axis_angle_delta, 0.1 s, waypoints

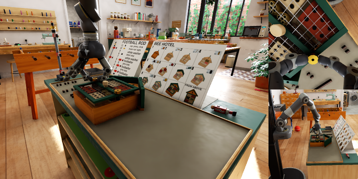R 515 239 108, 0 0 -100, -60 80 0, 21, tips 0 -24 158, 30 124 157, 0 20 160, -30 121 160. Camera 186 -328 309, 67 65 -36, 69 -72 0

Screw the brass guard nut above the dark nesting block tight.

position: 0.1 0.1 0.0; rotation: 0.00 0.00 -1.00 51.2; gripper: 0.4; thumb: 0.0 0.9 -0.5; index: 0.0 -1.2 1.0; middle: 0.0 -1.4 -0.8; ring: 0.0 -1.0 0.9
